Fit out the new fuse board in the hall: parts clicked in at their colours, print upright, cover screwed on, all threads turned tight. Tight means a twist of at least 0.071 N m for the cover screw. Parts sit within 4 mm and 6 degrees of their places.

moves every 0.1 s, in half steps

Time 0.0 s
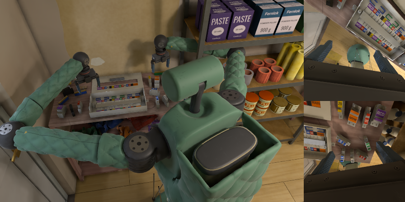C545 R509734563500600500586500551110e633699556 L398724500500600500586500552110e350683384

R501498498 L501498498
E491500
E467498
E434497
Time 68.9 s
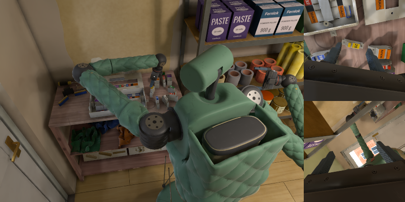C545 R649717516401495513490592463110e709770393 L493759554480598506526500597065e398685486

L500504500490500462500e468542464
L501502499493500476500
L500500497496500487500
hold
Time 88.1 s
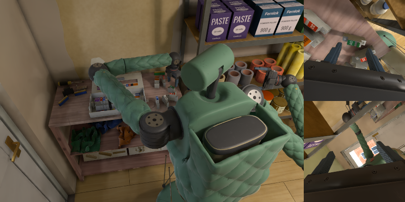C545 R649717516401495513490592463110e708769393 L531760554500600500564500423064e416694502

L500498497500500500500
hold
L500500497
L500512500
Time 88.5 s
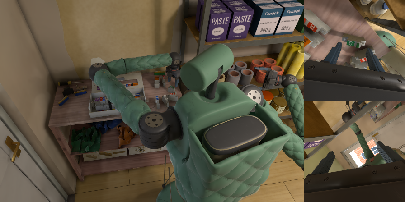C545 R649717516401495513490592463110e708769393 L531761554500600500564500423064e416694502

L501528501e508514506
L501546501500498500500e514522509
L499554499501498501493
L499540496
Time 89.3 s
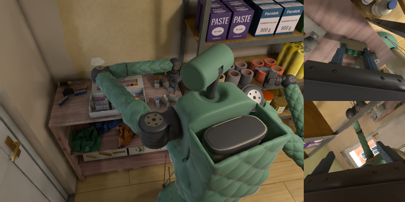C545 R649717516401495513490592463110e708769393 L531772555499600500565500424044e418699503

L499498499
L499482499
L499458499
L497422497
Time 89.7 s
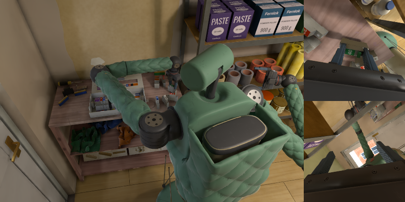C545 R649717516401495513490592463110e708769393 L531767555500600500565500424044e417698503

Re503500506 L494398494e496446499
L477404491500504500500e482448490
L453432484500508500500e465466473
L415464474500514500500e438482448
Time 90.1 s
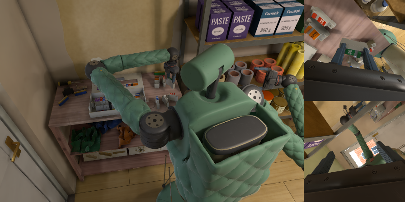C545 R649717516401495513490592463110e708769393 L525750553500600500561500421044e413688500

Re506498509 L384486465500520500500e416494426
L370496462500522500500e406500410
L365498459500522500500e409498402
L365500459500522500500e416502397
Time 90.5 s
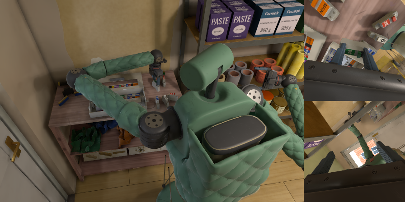C545 R649717516401495513490592463110e708769393 L497750545500600501548500412044e393687480

L369496461499522501500e423502396
L370494462499522501500e427500392
Re504498507 L365500459500522500500e432502385
L363498461500522500500e442504386
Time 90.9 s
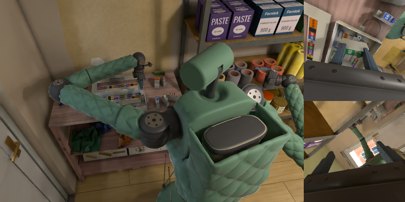C545 R649717516401495513490592463110e708768393 L469750537501600500533500406044e377686457

Re507506510 L362500459501522501500e447506384
L370492462501522501500e459500392
L382500462499520501500e466504399
L410492474499514501500e478498429
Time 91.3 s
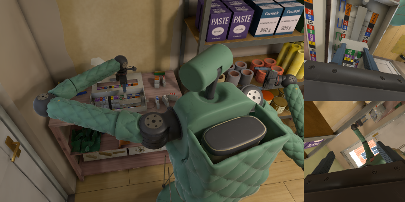C545 R649717516401495513490592463110e708769393 L443750530500600500519500402044e367687432

L439498481500510500500e489502455
L472496491
hold
hold
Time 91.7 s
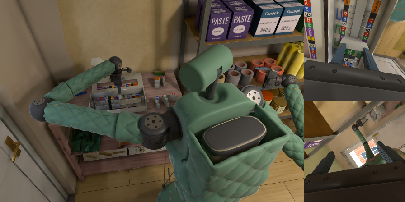C545 R649717516401495513490592463110e708769393 L438750528500600500516500401044e365687425

hold
hold
hold
L501512499
L501530499500500503500
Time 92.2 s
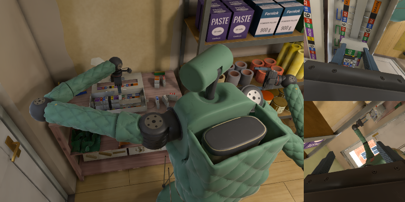C545 R649717516401495513490592463110e708769393 L438752528500600500516500401044e365688425

L501552499
L499562499
L497560497
L496548496e501514504
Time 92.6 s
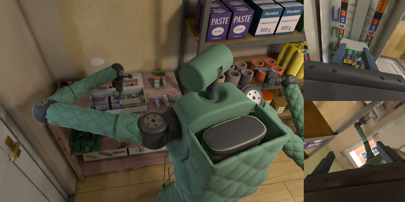C545 R649717516401495513490592463110e708769393 L438764529499600500516500401044e366693427

L496534496e501508504
L497524497
L500518497
L500516497
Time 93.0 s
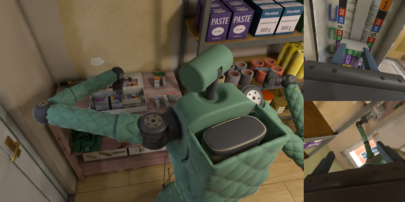C545 R649717516401495513490592463110e708769393 L437770528499600500516500401044e366695427

L500516497
L500520497
L499524499
L500528497
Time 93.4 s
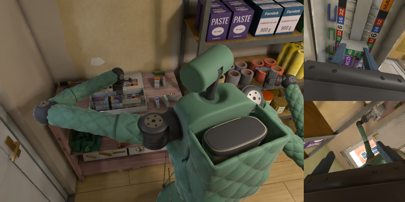C545 R649717516401495513490592463110e708769394 L437771528499600500516500401044e366695427

hold
hold
L497514497
L497502497500500497511
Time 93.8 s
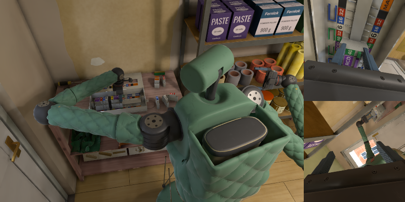C545 R649717516401495513490592463110e709769394 L437771528499600500516500401044e366696427

L499500496
hold
L501496496
L501490496
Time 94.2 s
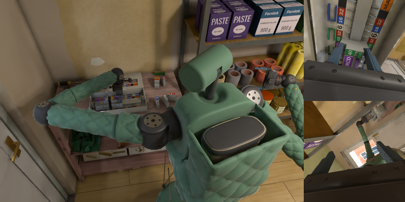C545 R649717516401495513490592463110e709770394 L437771528500600500516500401055e366696427

L500476497
L501460499
L513448499500496500500
L531448500500490500509e505478523
